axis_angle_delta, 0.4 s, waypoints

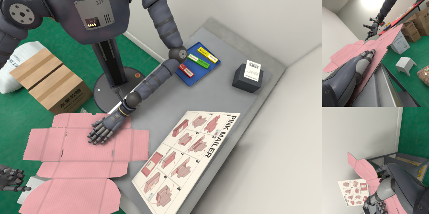R 553 -494 954, 36 90 24, 66 -6 -75, 69, tips 15 -10 124, 15 104 124, 6 44 74, -10 40 66, -21 39 60. L 469 -167 804, 14 -42 -90, -28 85 -44, 29, tips 54 -104 75, 26 -144 97, 4 -154 102, -18 -145 97, -41 -125 83. Camera 716 -47 1617, -28 21 -94, 44 90 7

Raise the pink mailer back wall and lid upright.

right position: 1.5 -1.8 -0.5; rotation: 0.60 0.70 -0.39 19.5; gripper: 6.9; thumb: 0.0 0.0 0.0; index: 0.0 0.0 0.0; middle: 0.0 0.0 0.0; ring: 0.0 0.0 -0.1; little: 0.0 0.0 0.0
left position: -0.2 0.2 -1.6; rotation: 0.94 0.34 -0.10 4.0; gripper: 1.4; thumb: -0.4 -0.1 0.1; index: 0.0 0.9 0.8; middle: 0.2 1.0 1.0; ring: 0.2 0.4 0.4; little: 0.0 0.0 0.0
